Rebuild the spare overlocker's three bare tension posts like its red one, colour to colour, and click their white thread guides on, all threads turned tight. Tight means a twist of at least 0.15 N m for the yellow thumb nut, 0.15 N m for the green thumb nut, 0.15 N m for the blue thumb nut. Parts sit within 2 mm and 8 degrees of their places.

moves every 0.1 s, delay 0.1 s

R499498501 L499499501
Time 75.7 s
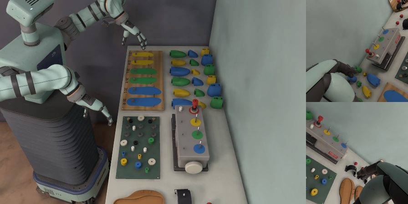C544 R452677416500600500595500470081t513490603i518589604m503590605e360630396 L480665518500600500405500530081t513510603i518411604m503410605e455643596

R499499501 L499498501
R499500501 L499495501e497493501
Re502494501 L498492501e495487502
Re502490501 L497489501e494485502
Re503488501 L498487501e495484501
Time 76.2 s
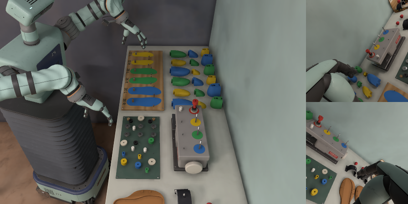C544 R452677416500600500595500470081t513490603i518589604m503590605e360627396 L479663518500600500405500530081t513510603i518411604m503410605e453638597

Re503486501 L499485501e495483501
Re504485502 L499483501e495481500
R500500500e504484502 L499482501e494480500
Re505483502 L499481500e494479500
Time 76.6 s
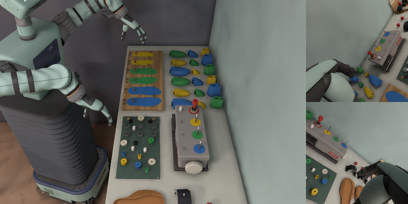C544 R452677416500600500595500470081t513490603i518589604m503590605e361621396 L479656518500600500405500530081t513510603i518411604m503410605e450629598

Re505483501 L499480501e495478500
Re505482501 L499478501e495477500
Re506481502 L499478501e495477500
Re506482502 L499479501e496478500
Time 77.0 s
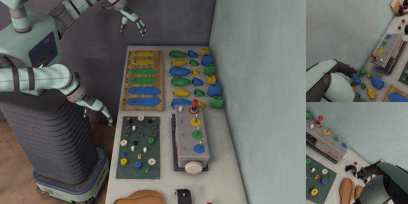C544 R452677416500600500595500470081t513490603i518589604m503590605e362613397 L479647518500600500405500530081t513510603i518411604m503410605e448619598

R499499501e507484501 L499480500e496479499
Re507485501 L500480500e497479499
Re507484501 L500480501e497479500
R499498501e508484501 L499482501e497480500
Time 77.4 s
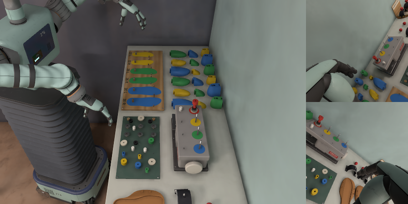C544 R452677416500600500595500470081t513490603i518589604m503590605e365606398 L479638518500600500405500530081t513510603i518411604m503410605e446609598

Re507486501 L499484501e498482500
Re506490500 L499486501e498485500
Re505493500 L499488501e499488500
R499498500 L500491501e499491499
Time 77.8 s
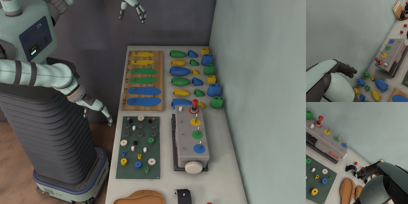C544 R452677416500600500595500470081t513490603i518589604m503590605e367601398 L479632518500600500405500530081t513510603i518411604m503410605e445602598

R499497500 L500493500e499493499
Le499496499
L498497501
hold
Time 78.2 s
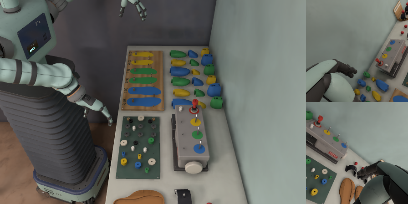C544 R452677416500600500595500470081t513490603i518589604m503590605e368600398 L480630518500600500405500530081t513510603i518411604m503410605e444600598

hold
hold
L499498501 B501500501
B508499507
B520497517
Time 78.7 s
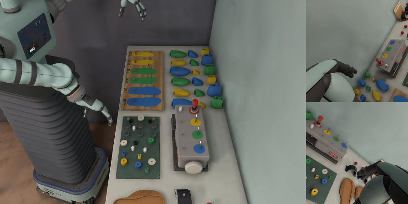C544 R452677416500600500595500470081t513490603i518589604m503590605e370600397 L480630518500600500405500530081t513510603i518411604m503410605e445600598

B533496528
B543496537
B550495544
B555494547
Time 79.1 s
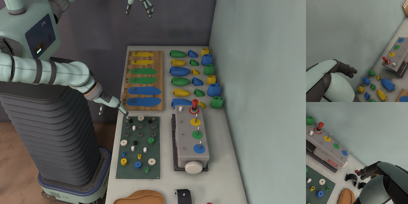C544 R475676420500600500598500479081t513490603i518589604m503590605e400600393 L493630523500600500402500521081t513510603i518411604m503410605e453600600

B555494547
B551495544
B544496539
B534497531
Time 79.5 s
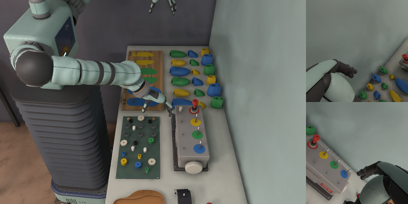C544 R512677428499600500600501493081t513490603i518589604m503590605e437599391 L516630533499600500400499507081t513510603i518411604m503410605e461599604

B523497520
B510499508
hold
hold
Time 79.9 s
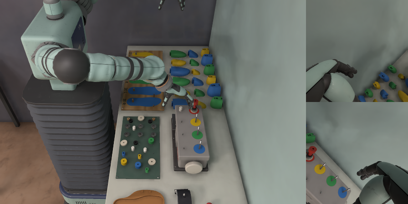C544 R524677433499600500600501498081t513490603i518589604m503590605e447599391 L522630539500600500400500502081t513510603i518411604m503410605e463599606

hold
hold
hold
hold
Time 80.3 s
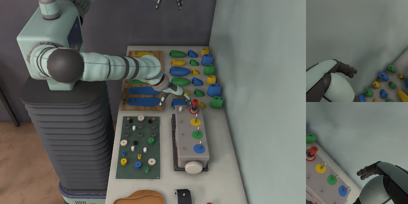C544 R522676433500600500600500498081t513490603i518589604m503590605e447600392 L520630539500600500400500502081t513510603i518411604m503410605e464600605

hold
hold
hold
hold
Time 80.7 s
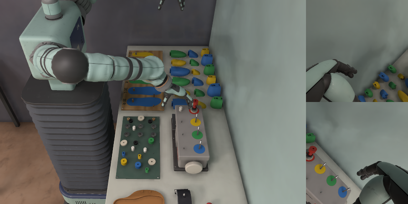C544 R523677433500600500600500498081t513490603i518589604m503590605e447600391 L521630539500600500400500502081t513510603i518411604m503410605e464599605

Ri499500500m500496500
Ri498500500m500476497
Ri496500500m501455480
Ri496500500m501454466
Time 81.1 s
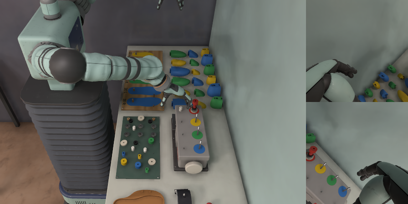C544 R523677433500600500600500498080t513490603i517589604m503575604e447600392 L521630539500600500400500502081t513510603i518411604m503410605e464600605

Rm501471462
hold
hold
Rm500500496
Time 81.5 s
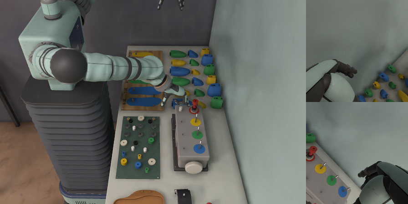C544 R523677433500600500600500498060t513490603i513588604m505537565e447600391 L521630539500600500400500502081t513510603i518411604m503410605e464600605

Rm500500498
R499500503502501501500
R495504509507503503500
R491509517515507505500
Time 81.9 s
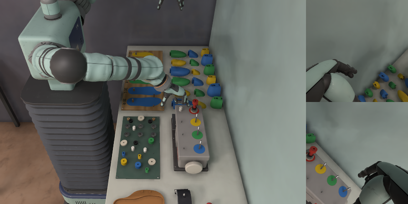C544 R522677434498600503600502497060t513489603i513588604m505537562e448600391 L521630539500600500400500502081t513510603i518411604m503410605e464600605

R487512527523512509500
R483513535530517513500e507513497
R480512541537522517500e506516496
R479509546544528523500e506521494
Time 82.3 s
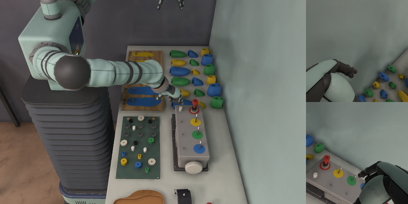C544 R516683449488590542595522480060t513489603i513588604m505537562e450606390 L521630539500600500400500502081t513510603i518411604m503410605e464599605

R482503546548535528500
R486496543551541534500
R492491536554545541500
R499489524555549546500
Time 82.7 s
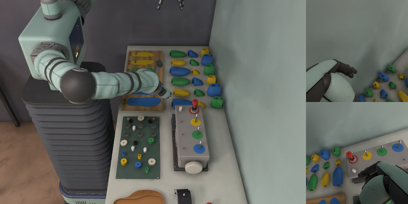C544 R510682470501532595555579473060t513489603i513588604m505537562e452618386 L521630539500600500400500502081t513510603i518411604m503410605e464600605

R506492511556552551500
R510499497556554556500
R511509484554554559500
R508520474553554559500
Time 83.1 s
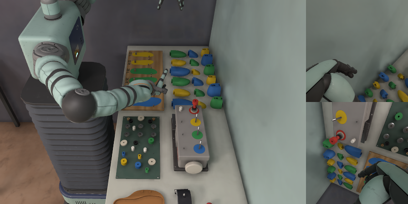C544 R516679471572485567481589540060t513489603i513588604m505537562e448632381 L521630539500600500400500502081t513510603i518411604m503410605e464600605

R501530468551554558500e483531489
R492538466548553557500
R482542467545551553500 L499499501
R474543470541550549500
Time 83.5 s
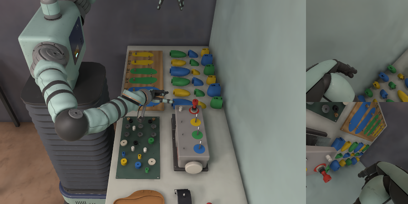C544 R516696454591541498496513599060t513489603i513588604m505537562e440644376 L521630538500600500400500502081t513510603i518411604m503410605e464600605

R468540475535547545500e481519494
R464535480529542540500e480516494
R464529484524538535500e482512495
R467523488519533529500e485510497
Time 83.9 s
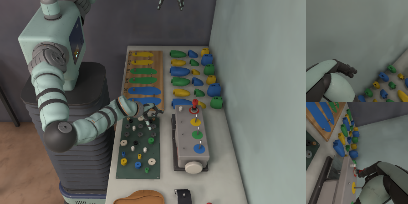C544 R501715443538592486564485575060t513489603i513588604m505537562e431651374 L521630539500600500400500502081t513510603i518411604m503410605e464600605

R471517493514527523500e488509498
R477512496510520518500e491506498
R484507497506513512500
R492502499503506505500
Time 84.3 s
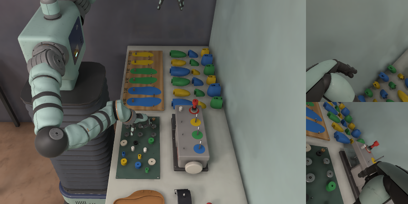C544 R488722440503600499590498543060t513489603i513588604m505537562e426654373 L521630539500600500400500502081t513510603i518411604m503410605e464600605

hold
hold
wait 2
R499498501
R498497501
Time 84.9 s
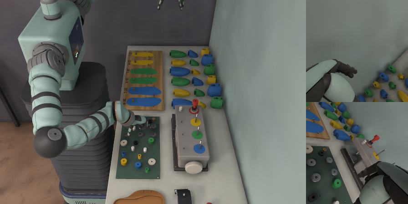C544 R487723440500600500591500541060t513489603i513588604m505537562e426654373 L521630539500600500400500502081t513510603i518411604m503410605e464600605

hold
R499498501
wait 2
R503498495500508500500t500505501i500495501
R507499489501516501500t500509500i500490496
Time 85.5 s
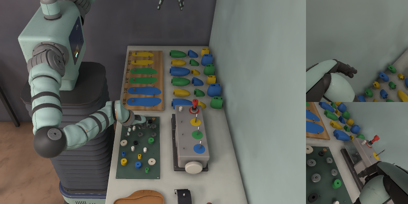C544 R487722440500600500592500539060t513490603i513587604m505537562e426654373 L521630539500600500400500502081t513510603i518411604m503410605e464600605

R509505485502521501500t500511496i500488492
R510512484502524500500t500513489i500490489
R510516484502527500500t500512487i500492488
R510517484502529500500i500497494
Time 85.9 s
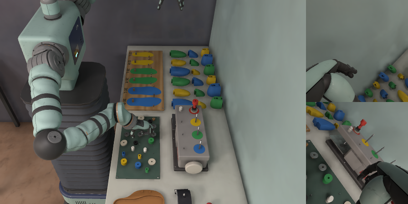C544 R492726433499600504600500506037t513505598i513572597m505537562e425661374 L521630539500600500400500502081t513510603i518411604m503410605e464600605

R509517485502530499500i500497496
R508518486502530499500t500502500i500497499
R508519487501530499500t501513499i502486496m500500498
R508520487501528498500t500501500i500499500m501500500e504529516
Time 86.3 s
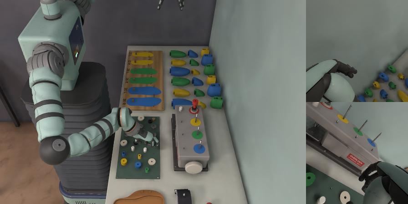C544 R496735427502600507592501462029t513510591i513567591m505537562e425674379 L521630539500600500400500502081t513510603i518411604m503410605e464600605

R507521489501525498500t500499499m500500501e504526516
R506522490501522499500m500500501e503524516
R504521493500515499500
R501519497500508499500
